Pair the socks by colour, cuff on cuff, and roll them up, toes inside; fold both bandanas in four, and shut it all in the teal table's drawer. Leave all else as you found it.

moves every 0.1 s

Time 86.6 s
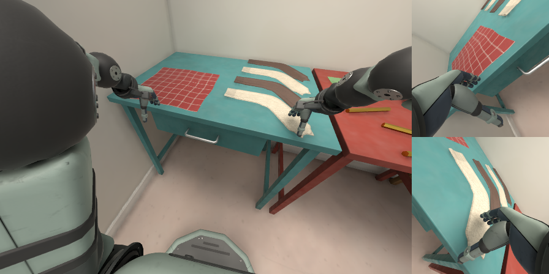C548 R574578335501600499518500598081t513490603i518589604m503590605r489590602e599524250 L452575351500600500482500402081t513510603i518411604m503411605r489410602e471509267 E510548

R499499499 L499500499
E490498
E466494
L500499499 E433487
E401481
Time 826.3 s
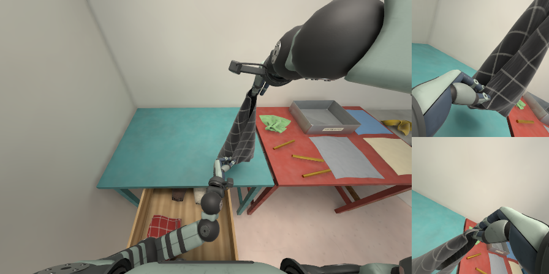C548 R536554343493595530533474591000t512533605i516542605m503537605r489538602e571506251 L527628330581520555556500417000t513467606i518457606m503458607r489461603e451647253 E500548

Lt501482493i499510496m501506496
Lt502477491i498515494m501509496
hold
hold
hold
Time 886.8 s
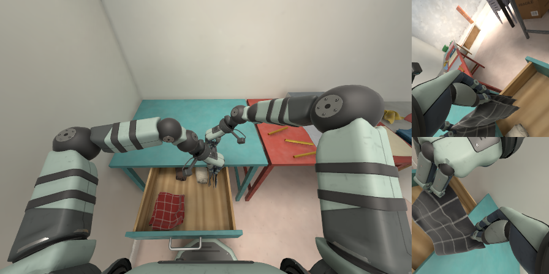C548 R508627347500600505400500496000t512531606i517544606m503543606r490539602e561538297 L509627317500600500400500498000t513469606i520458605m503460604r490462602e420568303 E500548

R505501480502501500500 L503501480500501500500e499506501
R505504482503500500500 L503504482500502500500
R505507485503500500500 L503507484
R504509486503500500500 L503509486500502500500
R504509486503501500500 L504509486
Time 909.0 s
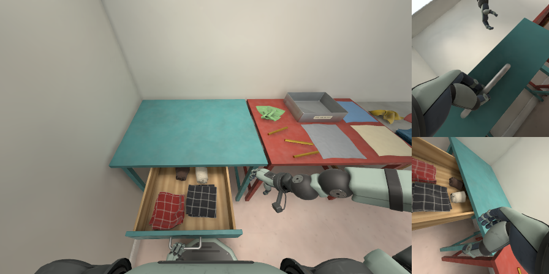C548 R554642307500600500448500585060t513503605i518575605m503576606r490576603e617548261 L471702261526563573479578440000t514468603i518456606m505462601r490462603e422639205 E500548

hold
hold
Lt504466480i497524487m500503498
L500498500
L500498502
L500497505
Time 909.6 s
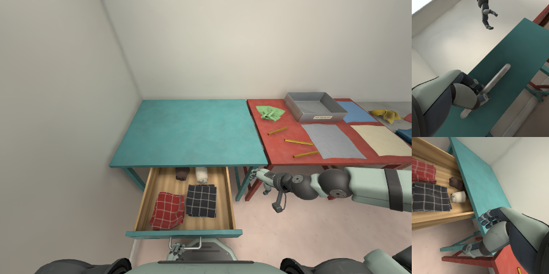C548 R554642307500600500448500585060t513503605i518575605m503576606r490576603e617548261 L471702261526563573479578440000t514468604i518457606m503463601r490462603e422639205 E500548

L500497510
L499497514
L499497518
L499497521
L499497524499500500500m501500501
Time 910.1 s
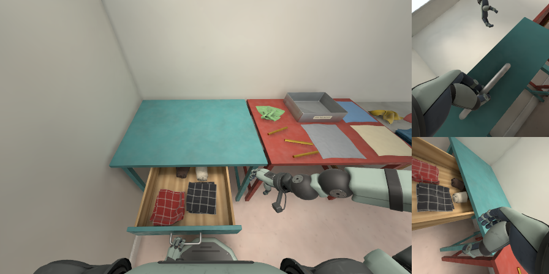C548 R554642307500600500448500585060t513503605i518575605m503576606r490576603e617548261 L471702268526563573479578441000t515468604i518460605m503464600r490462603e420640209 E500548

L499497525
L499497527
L499497528499499501500m500501499
L500497528
L499497528
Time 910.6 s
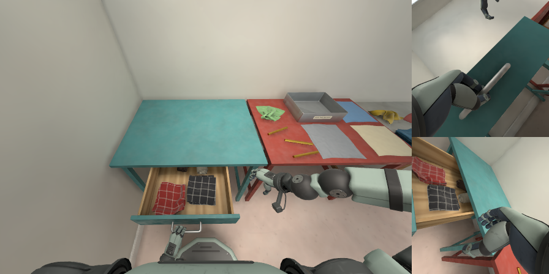C548 R554642307500600500448500585060t513503605i518575605m503576606r490576603e617548261 L471702278525564572479577439000t514468604i518460605m504464601r490462603e418641216 E500548

L499498528500500500500
L500498528
L500498528
L500497527
L500497527
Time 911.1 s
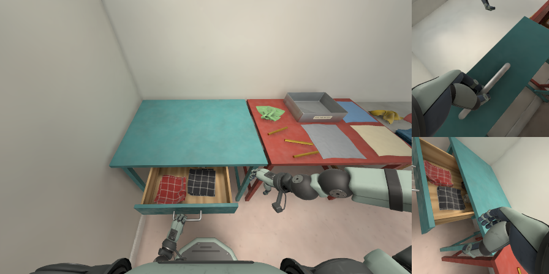C548 R554642307500600500448500585060t513503605i518575605m503576606r490576603e617548261 L471703291526564572480577439000t514468603i518460605m504464600r490462603e417643224 E500548

L500498528
L500498529
L500498528
L500498528t504467480
L500498528
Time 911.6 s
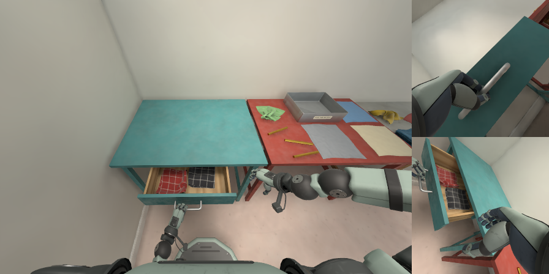C548 R554642307500600500448500585060t513503605i518575605m503576606r490576603e617548261 L471703303525564572480577439000t514467603i518460605m504464600r490462603e417644231 E500548

L500498528
L500498528
L500497527
L500497527
L501497528500501500500
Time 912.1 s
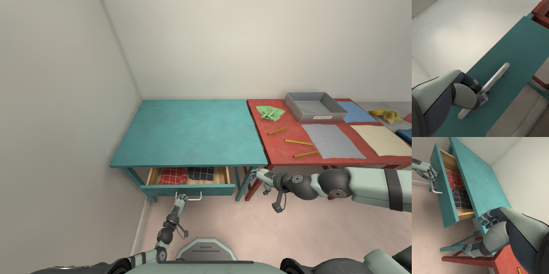C548 R554642307500600500448500585060t513503605i518575605m503576606r490576603e617548261 L471703317525564572480577439000t514466603i518460605m504464600r490462603e419645239 E500548

L501498529
L501498528t504468481
L501497527
L501497526
L501498525
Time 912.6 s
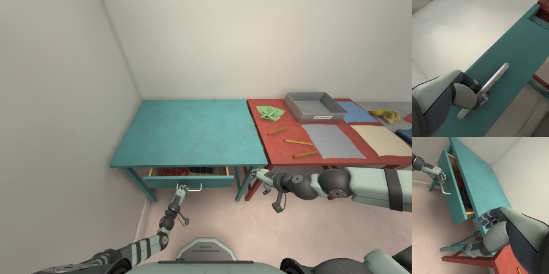C548 R554642307500600500448500585060t513503605i518575605m503576606r490576603e617548261 L471703329526564572480577439000t514466603i518460605m504464600r490462603e422645246 E500548

L501498523
L501498522500500501500
L501497521
L501497520
L501497518
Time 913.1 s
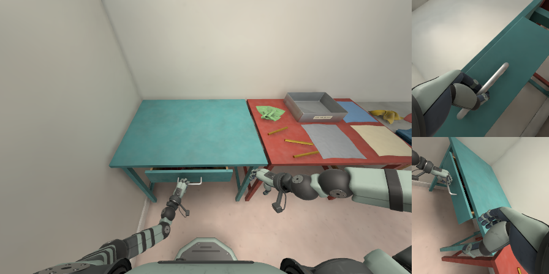C548 R554642307500600500448500585060t513503605i518575605m503576606r490576603e617548261 L470703339526564572480577439000t514466603i518460605m504464600r490462603e425645252 E500548

L501497516
L501497514
L501498513
L501498510
L501497507
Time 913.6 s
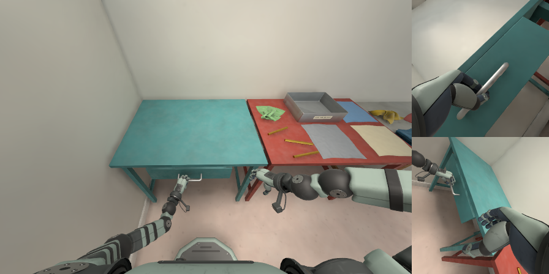C548 R554642307500600500448500585060t513503605i518575605m503576606r490576603e617548261 L470703344526564572480577439000t514466602i518460605m504464600r490462603e428645256 E500548

hold
hold
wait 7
L501497505
L501497507
L501497509
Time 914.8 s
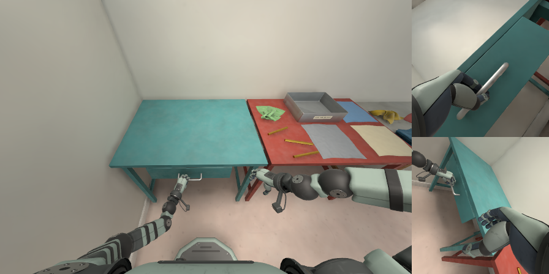C548 R554642307500600500448500585060t513503605i518575605m503576606r490576603e617548261 L470703345526564572480577439000t514466602i518460605m504464600r490462603e428644256 E500548

L501497510
L501497509
L501497509
L500497509
L500497509
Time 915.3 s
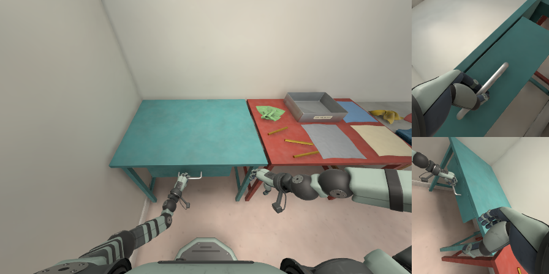C548 R554642307500600500448500585060t513503605i518575605m503576606r490576603e617548261 L470703347526564572480577439000t514466602i518460605m504464600r490462603e429644258 E500548

L500497509
L500497509
L500497509
L500497509
L500497508
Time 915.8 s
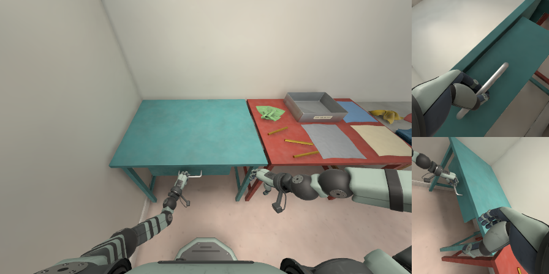C548 R554642307500600500448500585060t513503605i518575605m503576606r490576603e617548261 L470703350526564572480576439000t514466602i518460605m504464600r490462603e431644260 E500548

L500497508
L500497508
L500497507
L500496507
L500496507
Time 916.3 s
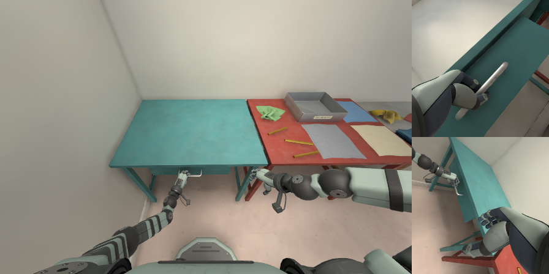C548 R554642307500600500448500585060t513503605i518575605m503576606r490576603e617548260 L470704351526565572479576439000t513465602i518460605m504464600r490462603e432644260 E500548

L500496508
L499495507
L498494507
L498494508
L500499499500500500500
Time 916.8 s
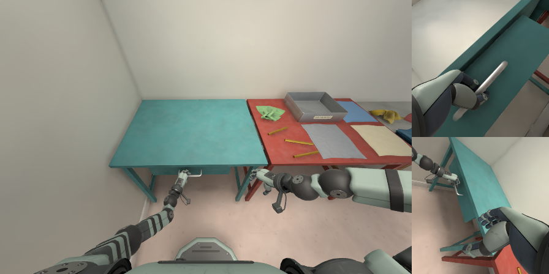C548 R554642307500600500448500585060t513503605i518575605m503576606r490576603e617548260 L470704352526565572479576439000t513465602i518461604m504464600r490462603e434644262 E500548

hold
Lt505470482
Li497521488
Lt505471482
hold
Li497522487m500503499
L499497500
L499497501
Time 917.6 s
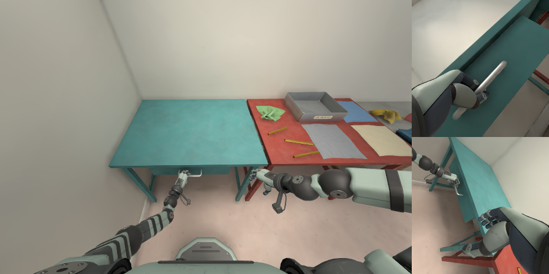C548 R554642307500600500448500585060t513503605i518575605m503576606r490576603e617548260 L471704352526564572479576439000t513463602i518460605m504463601r490462603e434644261 E500548

L499497502
L499497503
hold
L499497504
hold
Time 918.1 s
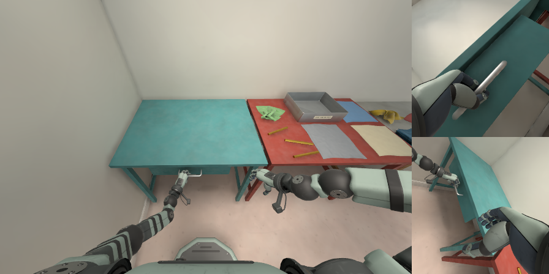C548 R554642307500600500448500585060t513503605i518575605m503576606r490576603e617548260 L471705352526564572479576439000t512463602i518460605m504464601r490462603e435644262 E500548

Li497521488
Lt505471482
hold
Lt505470482
Lm500503499
hold
Lt505475486i498517491m500499500r500498500
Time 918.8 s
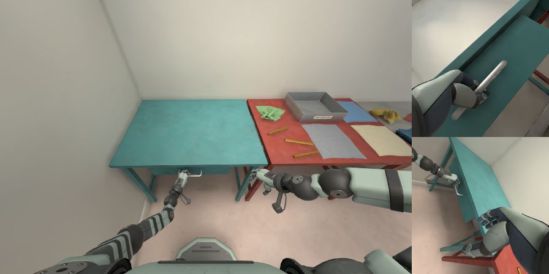C548 R554642307500600500448500585060t513503605i518575605m503576606r490576603e617548260 L471705352526564572479576439000t512463602i518461605m503464601r490462603e435644262 E500548

L499496501t502493496i499501498m500491502r499490501
L499495500t501514502i500483501m500479504r499483501
L499495499t501520502i501481501m500478504r500482500
L499496498t500521502i500484501m500483503
L498497498t500514501i500489500m500487502r500488500
